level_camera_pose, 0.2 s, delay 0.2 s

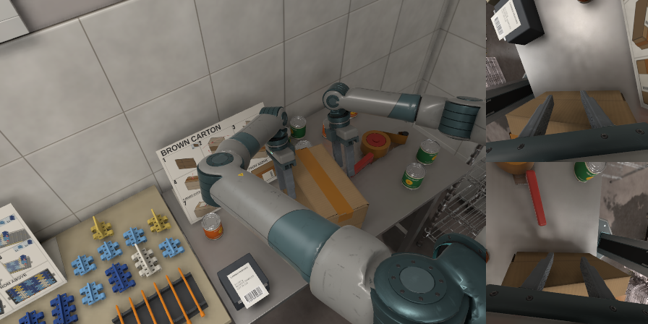R 253 933 742, 14 93 -35, 34 -38 -86, 60. L 52 931 662, 13 93 -35, -34 37 86, 60. Base. Camera 1077, -8 76 65, 99 10 0
R563733435514593465534462414060 L513733416513593465466537586060 B500500500

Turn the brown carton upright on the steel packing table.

R560740431514593465534462414060 L518739415513593465466537586060
